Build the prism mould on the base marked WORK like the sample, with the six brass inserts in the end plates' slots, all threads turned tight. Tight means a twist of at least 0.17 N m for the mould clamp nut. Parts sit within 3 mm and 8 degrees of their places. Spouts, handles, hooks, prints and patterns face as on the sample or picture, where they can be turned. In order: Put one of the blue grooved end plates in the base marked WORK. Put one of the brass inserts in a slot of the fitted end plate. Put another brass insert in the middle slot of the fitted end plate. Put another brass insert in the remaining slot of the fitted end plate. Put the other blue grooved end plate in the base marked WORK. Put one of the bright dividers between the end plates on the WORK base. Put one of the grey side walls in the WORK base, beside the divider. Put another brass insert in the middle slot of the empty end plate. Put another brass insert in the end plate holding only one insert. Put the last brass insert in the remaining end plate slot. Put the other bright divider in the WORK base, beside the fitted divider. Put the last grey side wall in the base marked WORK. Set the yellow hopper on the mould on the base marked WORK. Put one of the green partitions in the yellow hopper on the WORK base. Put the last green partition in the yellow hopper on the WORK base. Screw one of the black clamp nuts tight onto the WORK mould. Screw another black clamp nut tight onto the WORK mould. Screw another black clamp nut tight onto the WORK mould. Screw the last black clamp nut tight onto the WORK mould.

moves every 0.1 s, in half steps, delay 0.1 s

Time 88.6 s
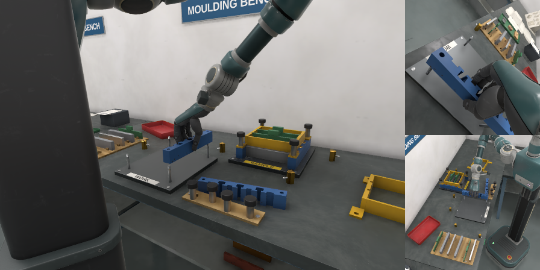C518 R490563423503600504406502535017t516531624i521565625m505559626r487558622l472558609e555455380

Rt501538482r502491496
hold
hold
hold
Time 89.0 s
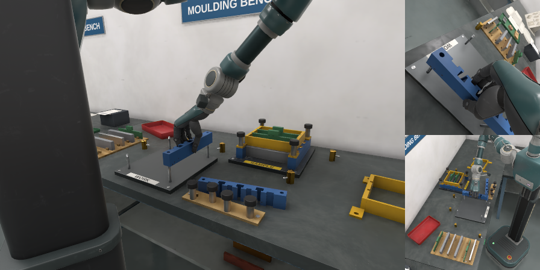C518 R489564422503600505406501535017t516531624i521565625m505559626r488558622l472558609e555455380

R493494498
R491494499
R491494499
R491494499
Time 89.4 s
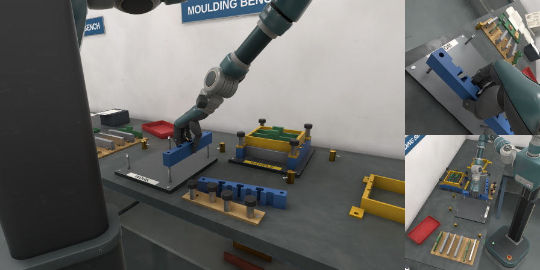C518 R489564423503600505406501535017t516530624i521565625m505559626r488558622l472558609e555455381

hold
hold
hold
Re496484520
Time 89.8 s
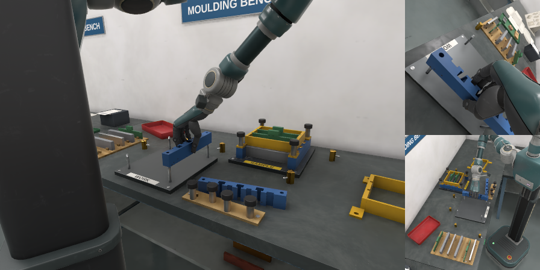C518 R489564423503600505406501535017t516530624i521565625m505559626r488558622l472558609e555455381

Re494474533
Re492474536
hold
Re493482525
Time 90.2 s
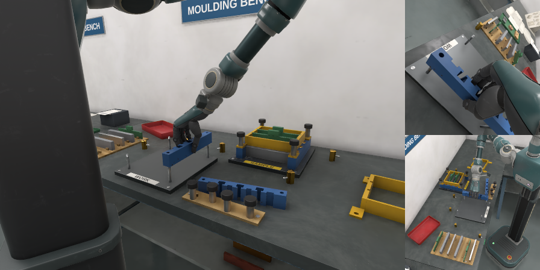C518 R489564423504600505406502535017t516530624i521565625m505559626r488558622l472558609e554452386

hold
R492494494
Re497488516
hold
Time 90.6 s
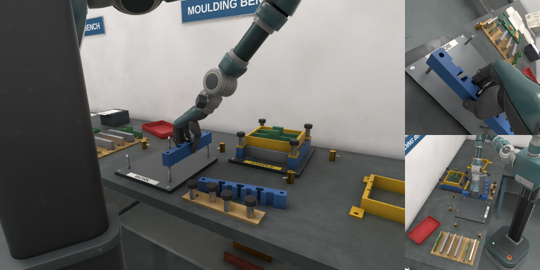C518 R489564423504600505406502535017t516530624i521565625m505559626r488558622l472558609e553450389

hold
hold
hold
R496494495500500500500
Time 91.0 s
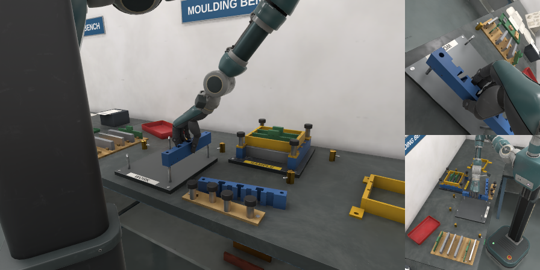C518 R489564423504600505406502535017t516530624i521565625m505559626r488558622l472558609e553450391

hold
hold
hold
R496494495499502498500
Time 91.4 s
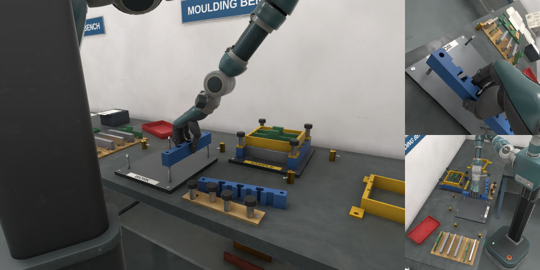C518 R489564423503600505406502535017t516530624i521565625m505559626r488558622l472558609e552449391

R496498495
R496502495
R496510495
R498520494
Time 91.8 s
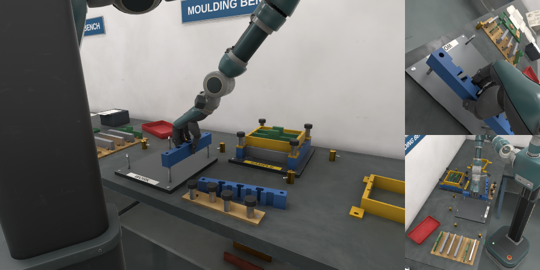C518 R489564423504600504407502535017t516530624i521565625m505559626r488558622l472558609e553450391

R500534494
R504548492t505540480m499488494r500494498
R508558491
R510562491r501494498l501497499
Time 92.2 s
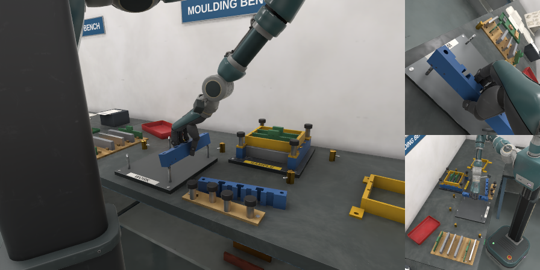C518 R487567423503600506407501536017t515529624i521564625m505557624r487558622l472559610e553455389

R512544490t502532484r501494498l503491498
R515530487t501527487i500485496m501496499l503493498e498522515
R516522484e497508518
R518520484
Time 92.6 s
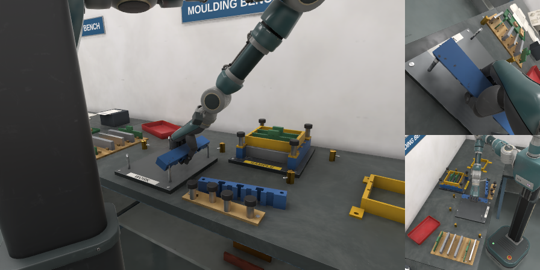C518 R486575424504600505406502535000t520543620i520559622m504550621r488554620l471562610e553462392

Rt500524487i500484495l502496499
hold
hold
R517508486
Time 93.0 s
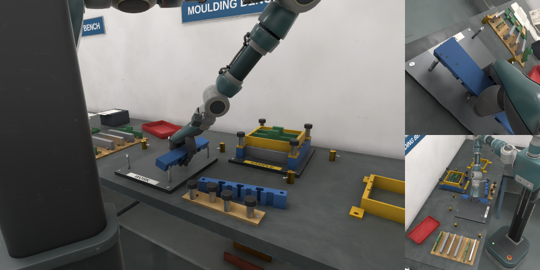C518 R486576424504600504407502535000t519544620i520560623m505550622r488554620l471562609e552462395

R510508491
R503508497
R494506502
R484502509
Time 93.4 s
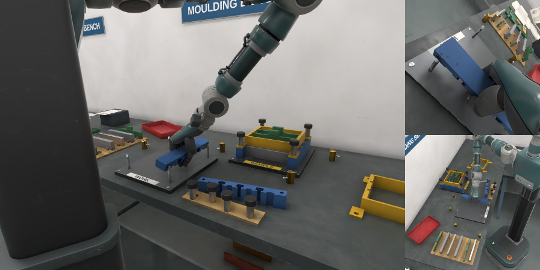C518 R486577424505600503407503536000t519544619i520559623m505550622r488553620l471562609e552463396

R474500517
R462502525503498501500t501526486i500490496r500501500l501499500
R455502531t501526486i500490496l501498500
R458496526r500499500
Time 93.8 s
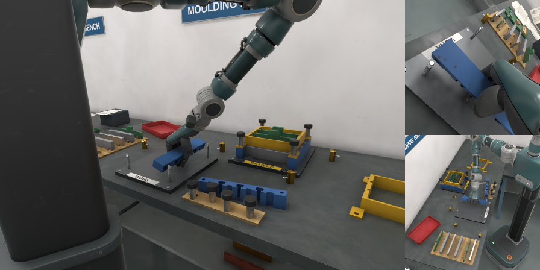C518 R480578429504600504407503536000t519542620i520555621m505548621r488553620l472561609e550465404

R469494514
R479494507
R486494502
Rr500501500l502496499
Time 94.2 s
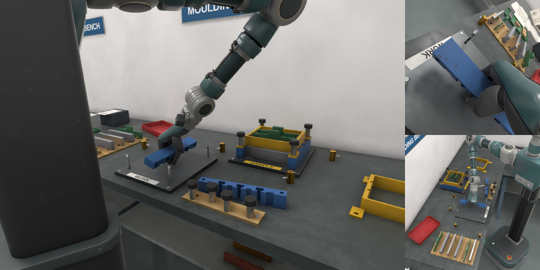C518 R475578432504600504407502535000t519542620i520555621m505548621r488552620l471561610e547466410

hold
Rr500499500
Rr500497499l501497499
hold
Rr500501500
R499496496
R501498496
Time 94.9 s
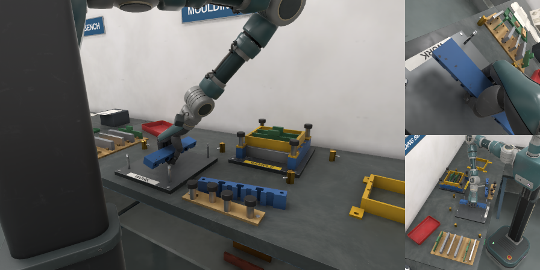C518 R475578432504600504407502536000t519542620i520555621m505548621r488552620l472560609e547466411

Ri500490497r500497499
R499496496
Rr500499500
Rm500498499r500502501
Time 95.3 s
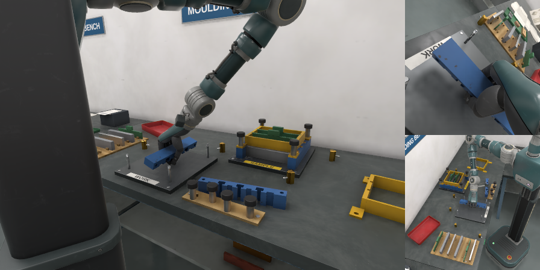C518 R475578432504600504407502536000t519542620i520556622m505548621r488552620l472560609e547466411

Rt499498499i500499500m500500501r500499500l499500500
Rt498480500i500499500m500501500
Rt498479500i500499500m500500499r500499499
Rt499484500i500501500m500499499l501499500
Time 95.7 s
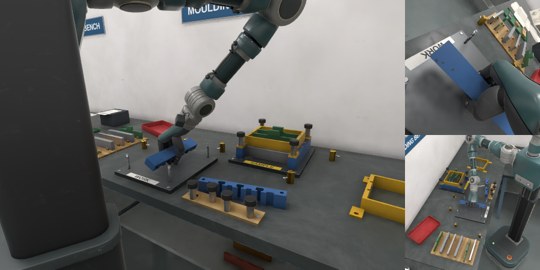C518 R475578432504600504407502535009t519529621i520556622m505550622r487552621l471561609e547466411

Rt499495499i500499499
Rt498501499
R499506496t498504500m500498499r500499500
R499500498
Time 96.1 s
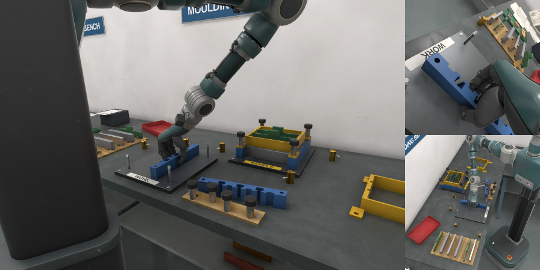C518 R475577432504600505407502536021t518517621i520556622m505549622r488552620l472560609e547466410

hold
Rt500504499
hold
hold
R501506497498498501500t499501500m500498499
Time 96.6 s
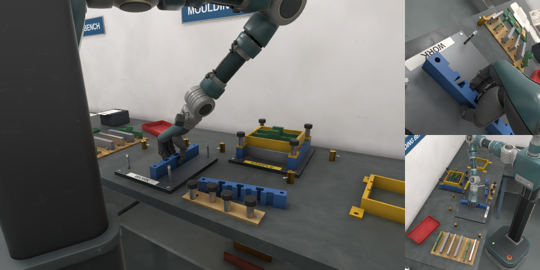C518 R475577432504600505407502536020t518518622i520556622m505550622r488552620l472560609e547466411

R505506496496498501500t499500500m500499500
R508504498496498501500t500498500i500501500m500501500r500501500l500501500
R510502497497498503500t500498500i500502500m500502500r500502500l500502500
R511502495497498503500t500498500
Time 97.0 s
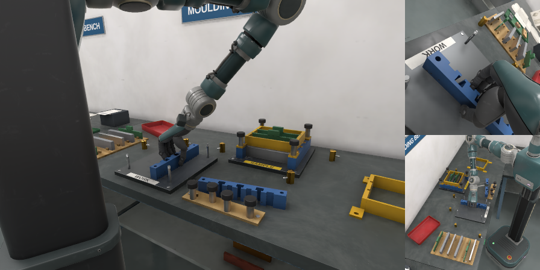C518 R475578431503600503406502534021t518517622i520557622m505551622r488552620l472560609e547466411

R511500495497498503500t500499500
R509500495496498501500t500502500
R510502497496498501500t500503500m500499500
Rt500505500
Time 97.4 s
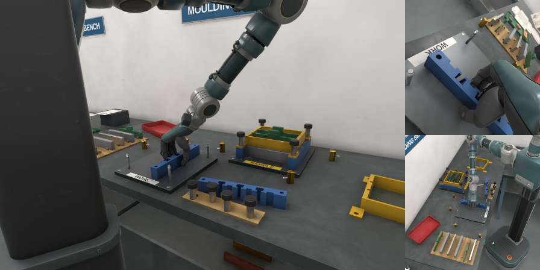C518 R477578431500600501405500533026t518516622i520560622m505554623r488554620l472562609e547465410

Rt500505500i500498500m500498500
Rt500504500
Rt500503500m500498500
Ri500498499
Rt500503500
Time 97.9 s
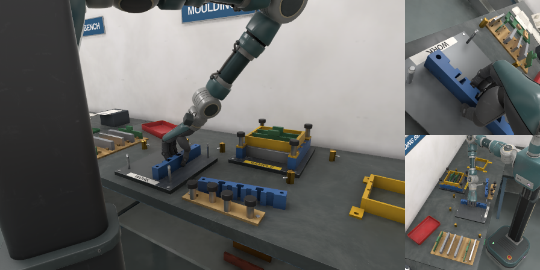C518 R478578431500600500405500532020t518520622i520559622m505553623r488554620l472562609e547465410

Rt497507501i501505502m500502501r500503502l501497500
R503496497t499523497i501498501m500499500
R504494499499502498500t501536489i500489497m500495498
R502494499t503538485i500484494m500490495r500501500
Rt503537485i500479492m500483493r500499500l500498500
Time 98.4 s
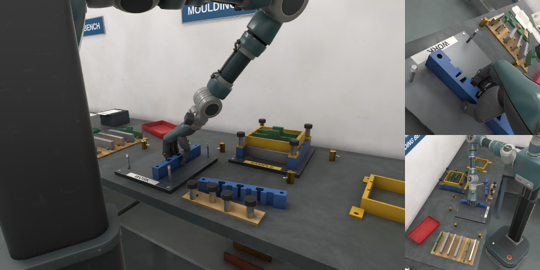C518 R479578430500600500405501533018t517526623i520562624m505556625r487556622l473559609e548464409

Ri500478492m501482492r500496500l500495500
Rt502537484i499478491
R497498497
Rt501540482m505483490
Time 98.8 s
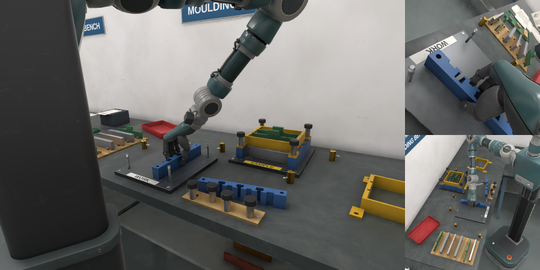C518 R479578431501600500406501533017t519526624i523560625m500555626r487554622l473555609e548464409

hold
hold
hold
hold
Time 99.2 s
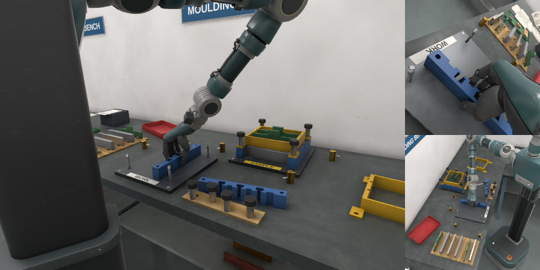C518 R479578431501600499406501533017t519525624i524560625m503555626r487553622l473554609e547464409

hold
Ri495479491m502482490r501496498
R499494498499500498500
R497492499
R496490501496502495500i502481492r501495498
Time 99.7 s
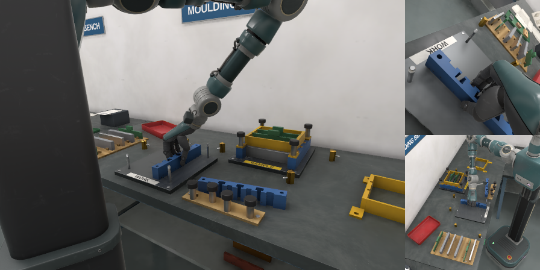C518 R479577431501600499406502533016t518526624i517560624m505554625r488553622l473554609e547464409

R494488500496502493500
R492488496493500490500
R493488498494500487500t499539482i501480491r500498499
R491486499491500486500e497500505
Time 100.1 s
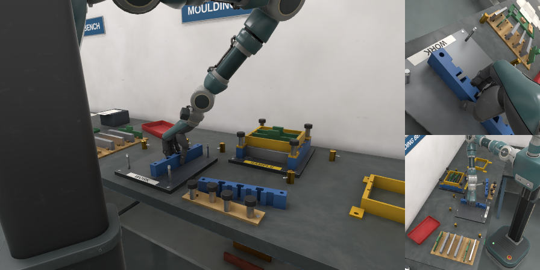C518 R478577431508599494406510533016t520526624i519560625m506553625r488552622l473554609e547463411

R491486499491500486500e497502505
R491486497492498488500e497502505
R494480495495498491500e502494499
R497468497i502479491r500498499
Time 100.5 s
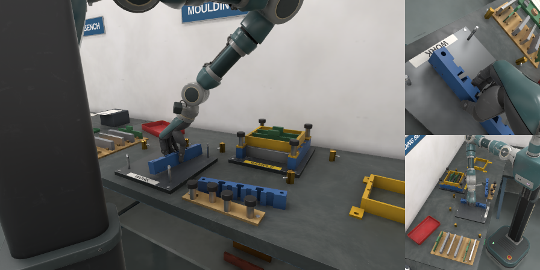C518 R478575431516598488407519531015t520527624i518561625m506554625r488552622l473554609e546464413

R499444496
R500430494
R511424488503502501500e505422475
R523428478503502503500e483380499
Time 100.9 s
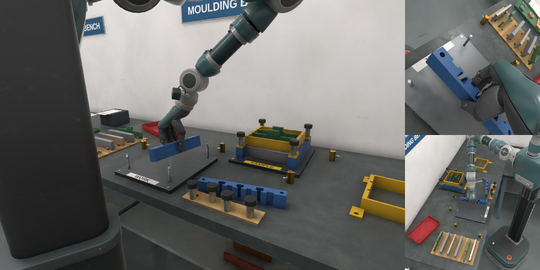C518 R479563431516598489407519532016t518527624i520561625m506554626r487554622l473554609e548454408

R535436470506500506500t500538483m499482489e469364508
R540444467511500513500
R538470467512500517500
R533498473512502519500e490470495
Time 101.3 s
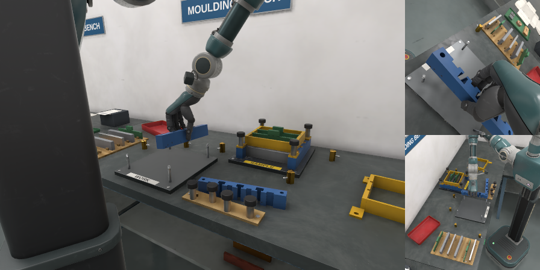C518 R486554426509599493406511533016t518527624i520561625m505554626r487554622l473554609e544436408

R525512480509502514500
R511516488504500507500
R500510492503500501500m500481488r500498499
R496500495
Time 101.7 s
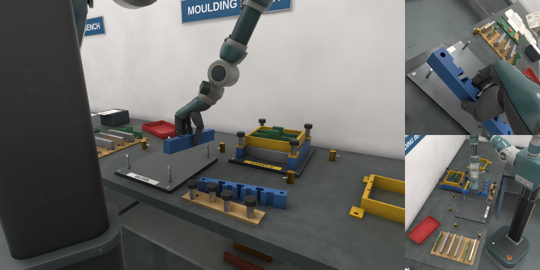C518 R490558423500600498406501534016t518526624i520561625m505554626r487554622l473554609e544436407

hold
hold
hold
hold
hold
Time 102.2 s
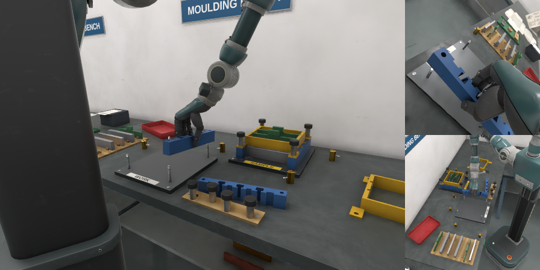C518 R490559423500600498406501534016t518526624i520561625m504554626r487554622l473554609e544436406

R497490497
Rm501481487r501499500
R497492497
hold
hold
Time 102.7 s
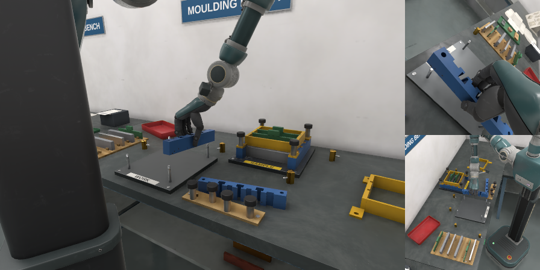C518 R490558423500600498406501534016t518526624i520561625m504554626r488554622l473554609e544436406

R497498497506500498500
R495504497509498495500
R495510497513498494500e521528468
R492514494513496494500t500539482m501480486r499500500e521538466
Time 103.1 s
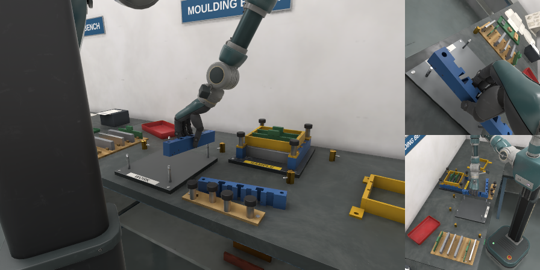C518 R490560423501600501406501534016t518526624i520561625m504554626r488554623l473554609e546438404

R487514492511496495500e516530478
R487510493509496495500e505520496
R490502495
Rr500501501
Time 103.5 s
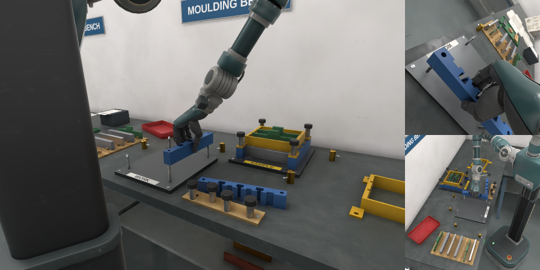C518 R489564423504600509405501532016t518526624i520561625m505554626r487554623l473554609e549445400

Ri500481492m500481488r501497499
Rm500482489r501496498
Rm500481488r501499499
hold
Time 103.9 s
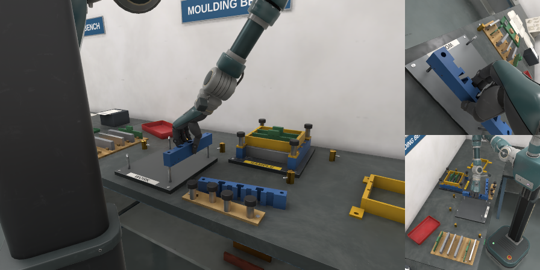C518 R489564423504599509405501531016t518526624i521561625m505554626r487554623l473554609e549445401

R493492498r500497499
Rm500481487r500496498
R493490498
Rr501499499
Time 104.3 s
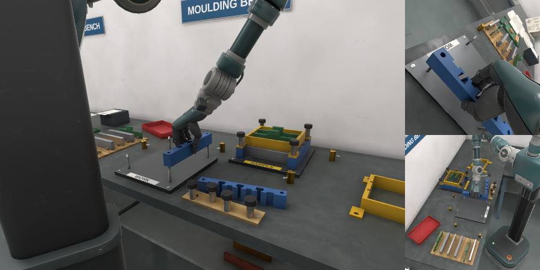C518 R488564423504599509405501531016t518526624i521561625m505554626r487554622l473554609e549445401

hold
Rm501480487r501498499
R495494497
R495494497500500500500
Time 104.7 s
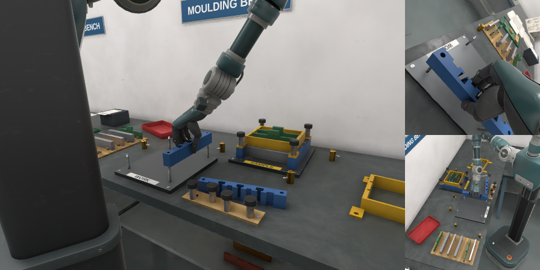C518 R488564423504599509405501531016t518526624i521561625m505554625r488554622l473554609e549445401

hold
R495492497500502500500m501480486r500499500
hold
R493494498500500500500
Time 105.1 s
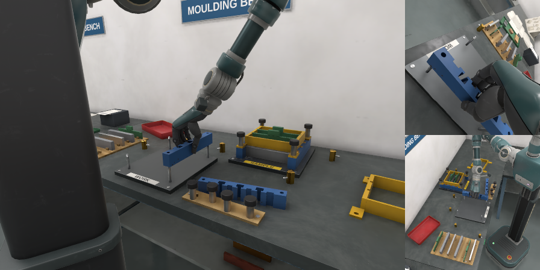C518 R488564423504600509405501531016t518526624i521561625m504554625r488554622l473554609e549445400

hold
R495494497
R495496497
R495498497
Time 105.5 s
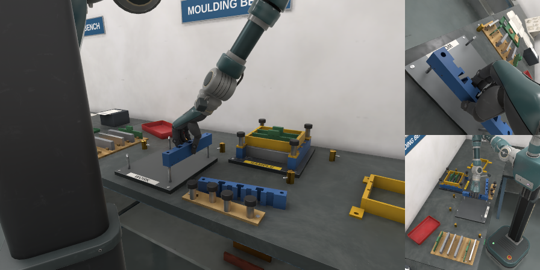C518 R488564423503600509405500532016t518526624i521561625m505554625r488554622l473554609e549446400

R494498495
R494498495
R495498497t501540482i499480492m500479486r500499500
hold
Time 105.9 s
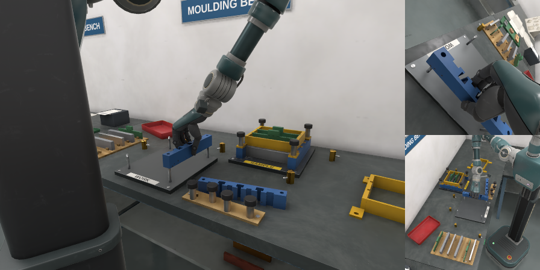C518 R488566423503600509405500531016t518526624i521561625m505554625r488554622l473554609e549447401

Rr499500500
Rr499501501
hold
R492498496t501539482i499482492m500481488r501496498
R492508496504502499500r501497498
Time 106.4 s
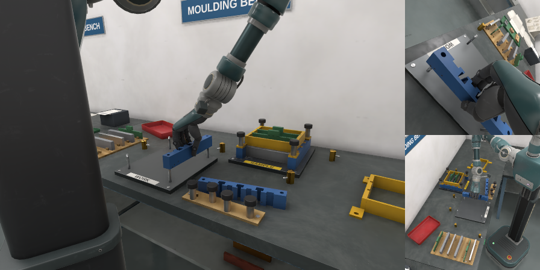C518 R488566423503600509405500531016t518526624i521561625m505554625r487555624l473554609e549447401

R494520495i499481492m500480487r500501500
R496528495503500497500t501540482r500499500
R498532494501500497500
R496526495i499482493m500481488r501495497
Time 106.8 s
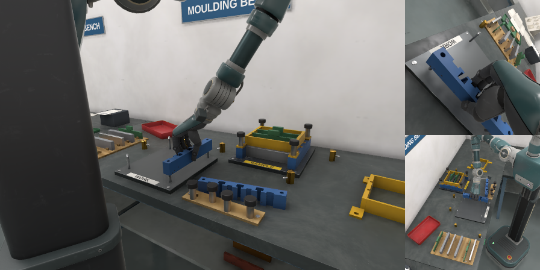C518 R488572423504599511405501532016t518526624i521561625m505554625r487554623l473554609e549453406

R498520494i499481492m500480487r500500499
R498514494
R498506494r501497499
R497498497
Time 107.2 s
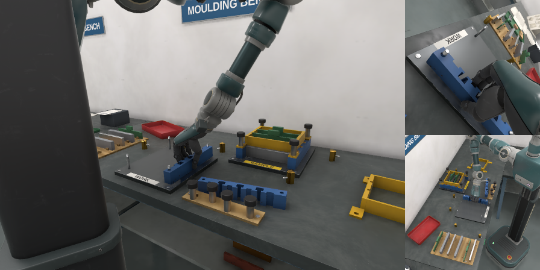C518 R488577423504599510405501532016t518527624i520561625m505554626r487555622l473554609e548457408

R497498497
hold
hold
R497506497t500522494i500490497m500489494r500499500
Rt500499500i500499500m500499500r499500500
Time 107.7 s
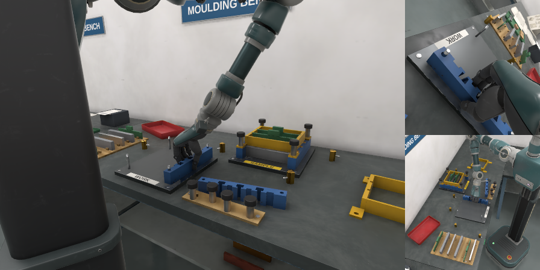C518 R488577423504599511405501532016t518526624i520561625m505554625r488554622l473554609e548457408

Ri500501500m500501500r500501500l500501500
R499506496t500499499i500502500m500502500r500502500l500502500
Rt500500499i500503500m500503500r501503500l500503500
Rt500499499i500503500m500504500r500504500l500504500
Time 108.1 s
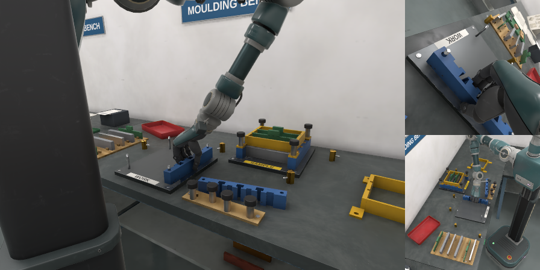C518 R488578423504599511405500532020t518523624i520562625m505555625r487555622l473556609e548458408

Rt499495500i500511500m500511499r501508499l499512500
Rt498492501i501518501m500518500r500519500l500515501
R497500497500500500500t497493501i501520501m499518500
R497498499i502517501m499510501l500510500
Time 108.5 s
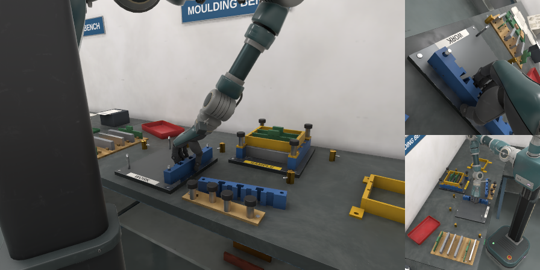C518 R488578422504599511405500532038t517518624i520572625m505569625r488569622l473569610e548458408

R498486501t498500500i502511500m499502500
R498468501t500503500r500500499
R497450499i500494500m500499500
R501444497500502500500i499489500
